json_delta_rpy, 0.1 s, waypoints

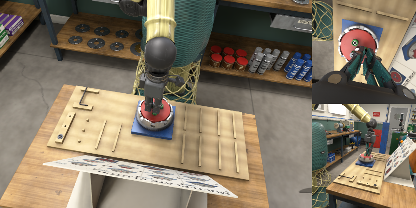R 682 29 126, 0 -2 -100, 100 -1 0, 8. Camera 1171 104 752, -62 -8 -78, -23 97 8

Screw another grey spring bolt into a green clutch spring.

{"arm": {"position": {"x": -0.2, "y": 0.1, "z": 0.8}, "rotation": {"roll": 0.0, "pitch": 0.1, "yaw": 0.4}, "grip": 0.15}}
